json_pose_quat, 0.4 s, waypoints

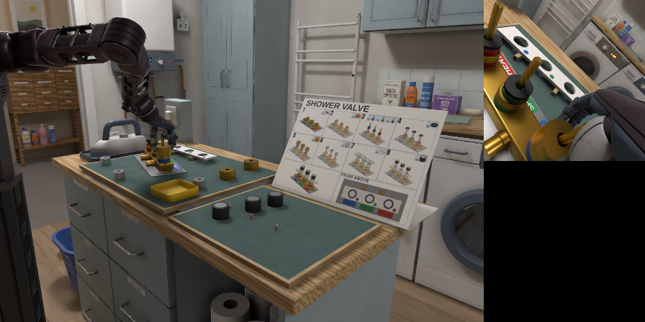R 154 -499 93, 0 1 -100, 49 -87 -1, 45, tips 12 11 105, 20 69 105, 5 69 106, -9 36 47, -18 35 43. Base. Camera -1058 -428 372, 93 -26 -27, -27 -96 0
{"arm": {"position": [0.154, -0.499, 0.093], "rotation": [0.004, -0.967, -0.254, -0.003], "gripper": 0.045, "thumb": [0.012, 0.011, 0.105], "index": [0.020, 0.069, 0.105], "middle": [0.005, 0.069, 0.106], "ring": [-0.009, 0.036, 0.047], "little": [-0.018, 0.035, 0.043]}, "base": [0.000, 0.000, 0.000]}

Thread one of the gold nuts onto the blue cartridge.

{"arm": {"position": [0.153, -0.499, 0.094], "rotation": [0.001, -0.993, 0.116, 0.001], "gripper": 0.030, "thumb": [0.013, 0.023, 0.103], "index": [0.018, 0.061, 0.105], "middle": [0.005, 0.060, 0.104]}}
